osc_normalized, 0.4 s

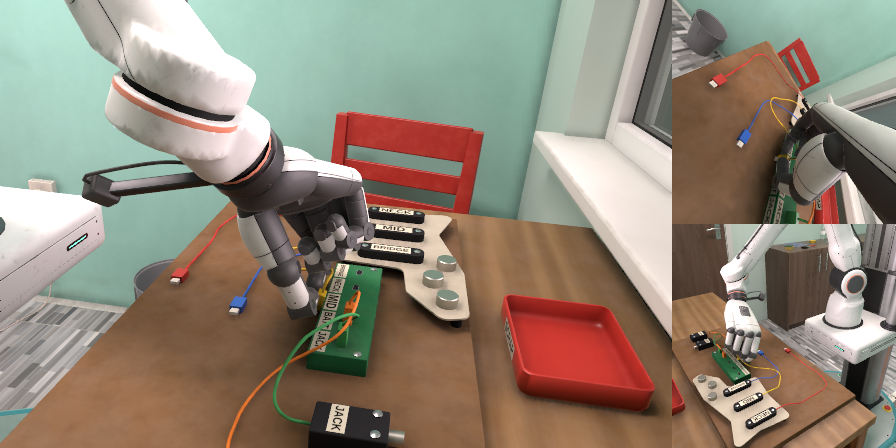R 543 -9 795, 37 3 -93, 5 100 6, 0, tips 24 51 154, 26 83 156, 9 61 101, -14 58 89, -31 56 80. Base. Camera 621 -515 1106, -12 91 -40, 99 15 6

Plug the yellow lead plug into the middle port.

[0.031, -0.010, 0.007, -0.012, 0.263, 0.002, 0.97, 0.000, 0.000, 0.000, 0.000, 0.000, 0.000, -0.001, -0.001, 0.008, 0.000, 0.005, 0.007, 0.003, 0.001, 0.010, 0.000, 0.000, 0.000]
